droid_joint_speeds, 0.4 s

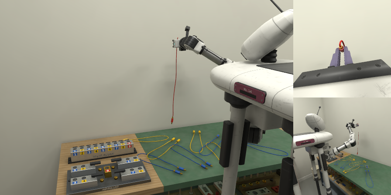R joints 38 109 -58 85 41 -66 52, 931 53 643, 100 -1 -7, -1 -100 2, 13. Torso joints 668. Base. Camera -589 663 774, 93 -25 -29, -26 -96 -2

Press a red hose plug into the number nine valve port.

[0.00, 0.00, 0.00, 0.00, 0.00, 0.00, 0.00, 1.00, 0.000, -0.003, 0.117, -0.004]
